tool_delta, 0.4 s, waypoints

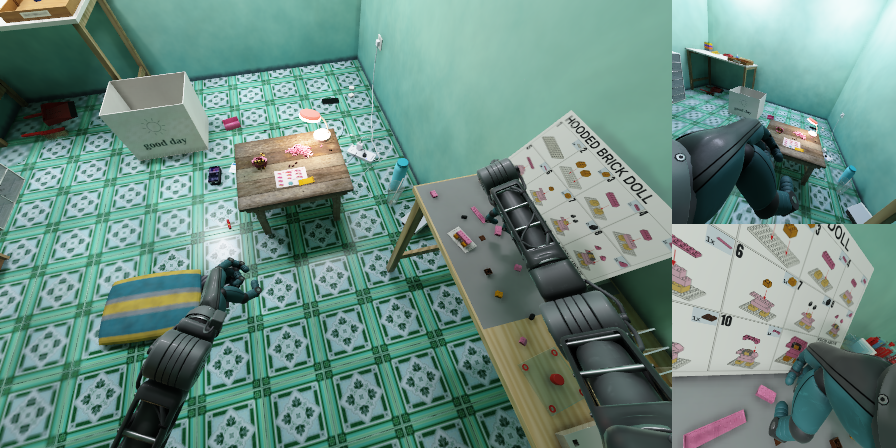R 492 711 399, 0 100 0, 91 0 -42, 15, tips 18 26 106, 17 68 108, 6 43 74, -10 40 66. L -186 593 206, 59 67 45, 62 -1 -79, 13, tips 18 -27 107, 17 -67 107, 6 -44 74, -10 -40 66. Base. Head -13 60. Camera 1515, 0 87 50, 100 0 0

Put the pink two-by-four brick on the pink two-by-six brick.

R504511549500500506499t500500501i500500500m500500500r500500500 L499500500500500500501i500500500m500500500r500500500
